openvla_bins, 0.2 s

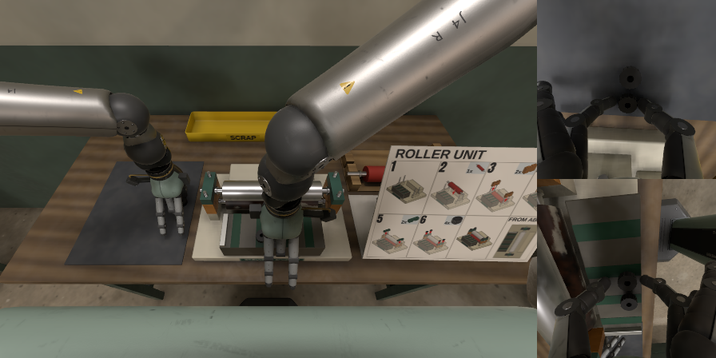R 24 125 493, 0 57 82, 0 82 -57, 42, tips 0 -33 146, 23 102 129, 0 27 147, -23 98 133. L -255 65 646, -1 57 82, 0 -82 57, 29, tips 0 25 144, 23 -100 131, 0 -22 146, -23 -98 133. Base. Head 0 55. Camera 558, 0 -57 -82

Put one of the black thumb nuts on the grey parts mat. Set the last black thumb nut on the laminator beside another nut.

129 125 123 128 128 128 84 128 129 128 128 128 128 128 128 128 128 129 127 128 125 124 128 128 128 88 128 129 128 128 128 128 128 128 128 128 128 128 128 128 128 128 128
